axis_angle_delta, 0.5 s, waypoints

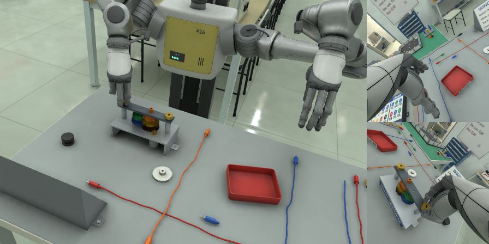R 580 -85 123, 0 -1 -100, 91 40 -1, 16, tips 16 34 134, 25 66 135, 6 66 135, -11 47 60. L 601 412 245, 0 0 -100, -100 0 0, 104, tips 9 10 133, 25 -112 135, 6 -113 135, -11 -113 131. Camera 1286 244 648, -78 -15 -61, -27 96 11

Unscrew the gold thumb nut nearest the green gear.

right position: 0.1 0.0 0.0; rotation: 0.01 0.01 1.00 43.1; gripper: 0.1; thumb: -0.1 1.5 -0.5; index: -0.1 -0.8 -0.3; middle: 0.0 -0.8 -0.3; ring: 0.0 -0.1 0.0
left position: 0.0 0.1 0.0
